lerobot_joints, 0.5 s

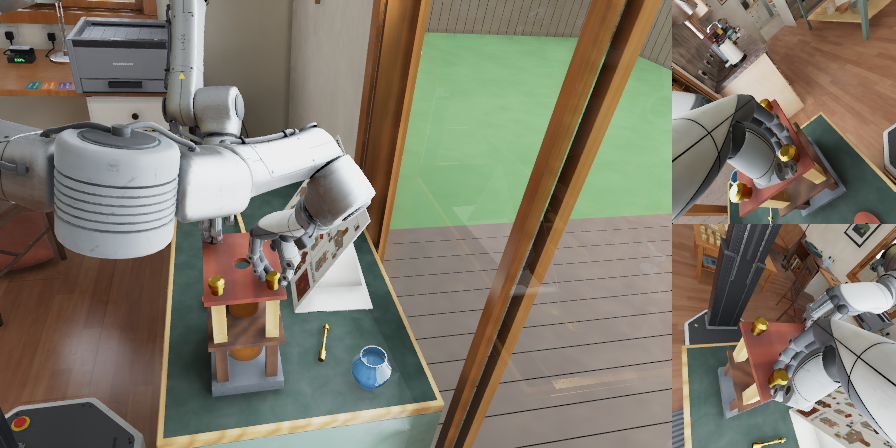R joints 78 49 -84 84 129 -76 -96, 606 -179 286, 0 -1 -100, -71 70 -1, 18, tips 16 33 134, 26 67 135, 7 67 135, -11 47 60. L joints 104 36 -125 117 73 -3 15, 507 -38 285, -1 -1 -100, 8 100 -1, 18, tips 16 -33 133, 26 -68 135, 6 -65 135, -11 -46 60. Torso joints 922. Base. Camera 518 -844 866, 23 79 -57, 97 -21 9
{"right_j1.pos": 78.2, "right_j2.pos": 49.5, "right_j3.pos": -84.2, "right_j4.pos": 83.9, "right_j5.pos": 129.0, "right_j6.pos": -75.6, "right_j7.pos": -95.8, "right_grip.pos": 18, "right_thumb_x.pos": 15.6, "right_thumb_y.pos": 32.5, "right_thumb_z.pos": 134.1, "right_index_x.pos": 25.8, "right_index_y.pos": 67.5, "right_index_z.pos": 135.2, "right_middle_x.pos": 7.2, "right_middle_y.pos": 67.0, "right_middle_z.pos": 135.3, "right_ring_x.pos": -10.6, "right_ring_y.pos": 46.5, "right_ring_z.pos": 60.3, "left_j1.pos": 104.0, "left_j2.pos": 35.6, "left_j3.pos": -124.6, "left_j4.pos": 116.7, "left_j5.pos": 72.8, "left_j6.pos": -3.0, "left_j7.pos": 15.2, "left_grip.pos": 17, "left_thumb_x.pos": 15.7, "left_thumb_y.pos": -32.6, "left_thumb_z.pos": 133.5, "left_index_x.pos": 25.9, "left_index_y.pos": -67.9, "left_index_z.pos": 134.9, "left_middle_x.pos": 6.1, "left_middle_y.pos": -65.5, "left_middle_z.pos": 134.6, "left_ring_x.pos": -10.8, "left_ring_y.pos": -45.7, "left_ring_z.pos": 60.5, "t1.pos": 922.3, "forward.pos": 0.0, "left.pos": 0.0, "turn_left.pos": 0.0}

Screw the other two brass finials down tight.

{"right_j1.pos": 78.0, "right_j2.pos": 53.8, "right_j3.pos": -85.8, "right_j4.pos": 89.2, "right_j5.pos": 129.7, "right_j6.pos": -64.3, "right_j7.pos": -83.8, "right_grip.pos": 4, "right_thumb_x.pos": 17.6, "right_thumb_y.pos": 58.6, "right_thumb_z.pos": 125.2, "right_index_x.pos": 23.4, "right_index_y.pos": 54.0, "right_index_z.pos": 130.6, "right_middle_x.pos": 6.5, "right_middle_y.pos": 53.5, "right_middle_z.pos": 129.4, "right_ring_x.pos": -10.6, "right_ring_y.pos": 46.8, "right_ring_z.pos": 60.2, "left_j1.pos": 116.4, "left_j2.pos": 21.8, "left_j3.pos": -146.4, "left_j4.pos": 108.6, "left_j5.pos": 58.7, "left_j6.pos": 25.8, "left_j7.pos": 25.6, "left_grip.pos": 3, "left_thumb_x.pos": 16.7, "left_thumb_y.pos": -55.9, "left_thumb_z.pos": 125.5, "left_index_x.pos": 24.0, "left_index_y.pos": -56.5, "left_index_z.pos": 131.4, "left_middle_x.pos": 6.0, "left_middle_y.pos": -55.3, "left_middle_z.pos": 130.7, "left_ring_x.pos": -10.8, "left_ring_y.pos": -46.8, "left_ring_z.pos": 60.3, "t1.pos": 921.4, "forward.pos": 0.0, "left.pos": 0.1, "turn_left.pos": 0.0}
